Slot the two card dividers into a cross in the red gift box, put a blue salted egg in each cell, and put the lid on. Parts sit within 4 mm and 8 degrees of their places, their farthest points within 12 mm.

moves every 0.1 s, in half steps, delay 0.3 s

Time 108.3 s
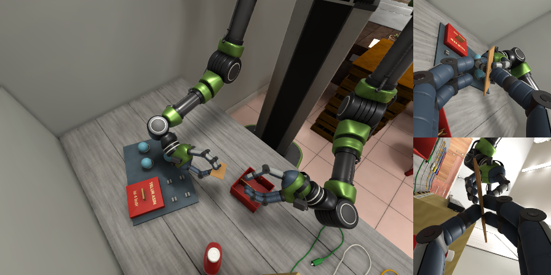C553 R503630319590486458514420558000t500493645i512507646m488507646e514602413 L526624305402512513498421561020t500519645i512482647m488482647e620607360

hold
hold
R502498502
hold
L500498502t500497500i500503500m500503500
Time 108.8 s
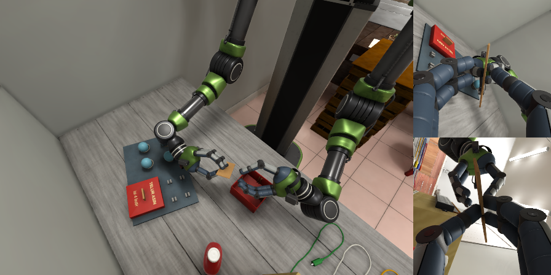C553 R508628319587475459506420560000t500493645i512507646m488507646e515602414 L523625309401502512505418558020t500519645i512482647m488482647e619607361

L488496503t500496499i500504499m500504499
L474494507498500498500t500497500i500503500m500503500
L464492510496500498500t500496499i500504499m500504499
L461494512t500501500i500501500m500501500
L464496510t500501500i500499500m500499500
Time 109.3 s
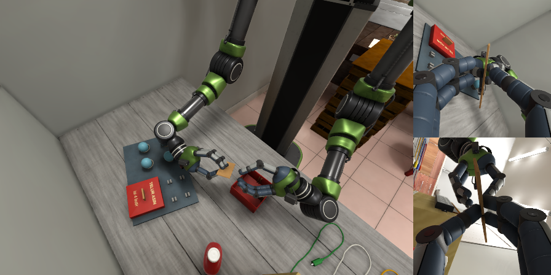C553 R508628319587475459506421560000t500493645i512507646m488507646e515602414 L522625309401503513505418558015t500516645i512485647m488485647e619607361

L470498509t500501501
L480498505i500499500m500499500
hold
hold
hold
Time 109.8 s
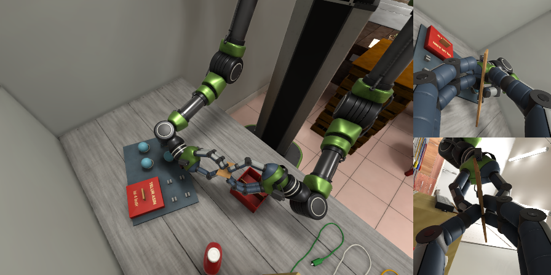C553 R508628319587475459506420560000t500493645i512507646m488507646e515602414 L514624311401504512504419559014t500516645i512485647m488485647e617606359

Lt500495500i500504500m500504500
Li500505500m500505500
Lt500495500
Lt500494500i500505500m500505500
Lt500494500i500505500m500505500
Lt500499500i500505500m500505500
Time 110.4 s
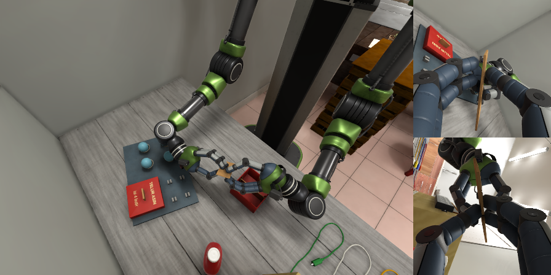C553 R508628319587475459506420560000t500493645i512507646m488507646e515602414 L514624311401504512504419559007t500512646i512488647m488488647e616606359

Lt500498499i500501500m500501500
Lt500489495i500507497m500506497
Lt500480490i500512494m500512494
Lt500476486i500517491m500516491
Lt500478487
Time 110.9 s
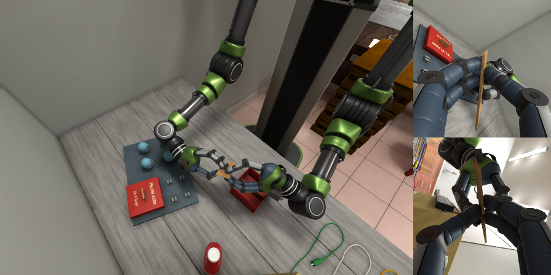C553 R508628319587475459506420560000t500493645i512507646m488507646e515602414 L514624311401504512504419559000t500509646i512492647m488492647e616606359

Lt500478487i500518491m500517492
Rt500510495i500491496m500491496 Lm500517492
R500498502t500503499i500497499m500497499
Rt500499500i500501500m500501500
R498498504t500498500i500502500m500502500
Rt500497500i500503500m500503500
R498500504t500497500i500504500m500504500
R496500504t500488500i500512500m500512500 L504498500
R483502511t500482500i500518500m500518500 L512498499498500494500
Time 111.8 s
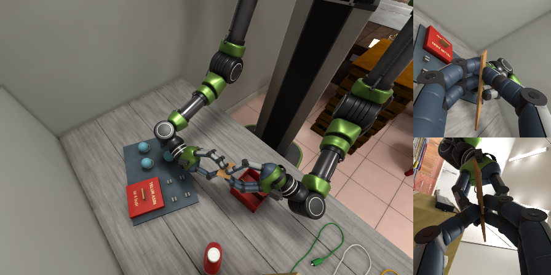C553 R508628319588475459506420560001t500490645i512508647m488508647e515602414 L514624311401504512504419559000t500507645i512493646m488493646e616606359

R471504519502502502500t500485500 L522500497495498486500
R459506530511506513500 L534504498491496468500
R456508538525512523500 L540508500486494453500
R456512548538520538500 L544512502483492437500
R462516554548524544500 L544516504479490429500
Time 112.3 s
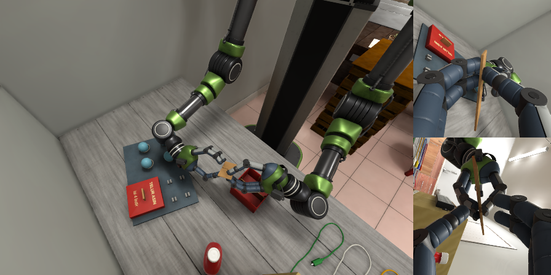C553 R505629320587475458506420560033t500474646i512524647m488524647e514602414 L515624310401507512501420560000t500506645i512493646m488493646e617606360

R469518559552528550500 L540520502477488423500
R475520559554528550500 L536524504477488423500
R483522557550526546500 L530528503477488423500
R490522554544522540500 L528532503477488421500
R496520544533516529500 L524536503477488421500
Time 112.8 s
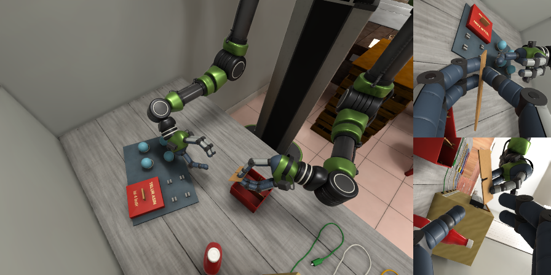C553 R495633330582511444535413534040t500471645i512528647m488528647e520606424 L524628311414551503464436568000t500506645i512493646m488493646e625608370

R499514534523512521500 L522540503477488423500
R499508520511506513500 L516542505479490429500
L512540505483492437500t500479488i500519490
R502502504 L506534502486494453500
L504526502491494468500
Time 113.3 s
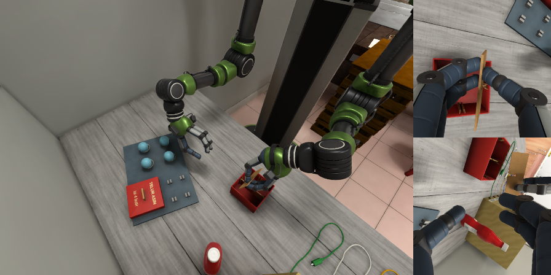C553 R492638340564550442562422501040t500471645i512528647m488528647e530608431 L531637311457589486432478570000t500506645i512493646m488493646e623608370

L502514502495498482500
hold
hold
L502500500
hold
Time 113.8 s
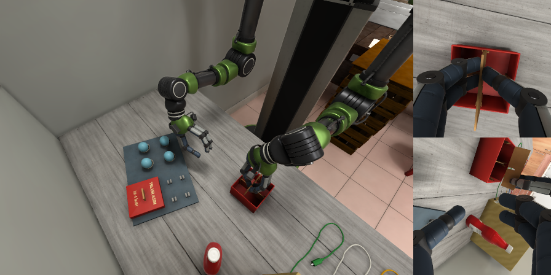C553 R492639341562553442564423499040t500471645i512528647m488528647e531608432 L533644311490597476426509567000t500507645i512493646m488493646e616607366

hold
hold
R502498500
R504498500
hold
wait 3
